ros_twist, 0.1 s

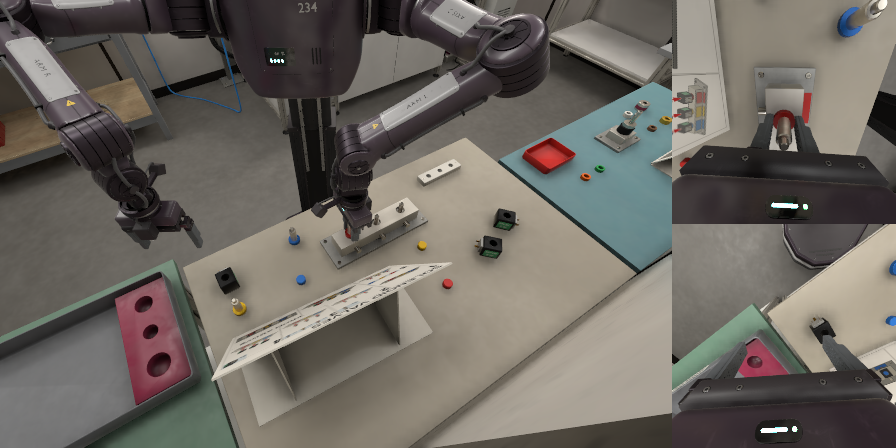R 442 -292 1002, 0 0 -100, 0 100 0, 110. L 362 116 917, 0 0 -100, -90 -43 0, 30. Base. Camera 844 86 1620, -58 -1 -81, 1 100 -2

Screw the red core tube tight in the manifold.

right_twist: {linear: {x: 0.000, y: 0.000, z: 0.000}, angular: {x: 0.00, y: 0.00, z: 0.00}}
right_gripper: {position: 0.110}
left_twist: {linear: {x: 0.003, y: 0.001, z: -0.002}, angular: {x: 0.00, y: 0.00, z: -2.19}}
left_gripper: {position: 0.000}
cmd_vel: {linear: {x: 0.000, y: 0.000}, angular: {z: 0.00}}
